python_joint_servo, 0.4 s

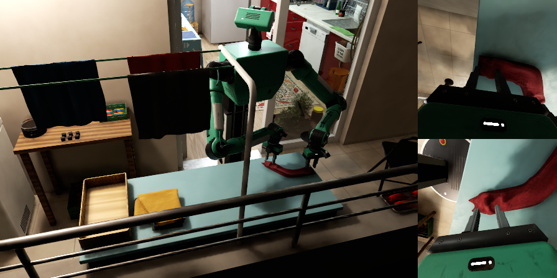R joints 46 17 -95 114 44 -92 -16, 312 17 846, -1 -1 -100, 91 40 -1, 36. L joints 32 42 -62 110 47 -89 49, 455 198 846, 0 0 -100, -16 -99 0, 36. Torso joints 772. Base. Camera 1483 -902 2013, -75 33 -58, 40 91 1
right.servo_j([0.798, 0.303, -1.654, 1.987, 0.774, -1.606, -0.280])
right.gripper.move(0.036)
left.servo_j([0.566, 0.728, -1.086, 1.921, 0.823, -1.557, 0.849])
left.gripper.move(0.036)
torso.move(0.772)
base.move(0.000, 0.000, 0.000)

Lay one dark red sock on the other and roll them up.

right.servo_j([0.788, 0.306, -1.668, 1.993, 0.760, -1.601, -0.279])
left.servo_j([0.558, 0.735, -1.085, 1.913, 0.821, -1.542, 0.838])
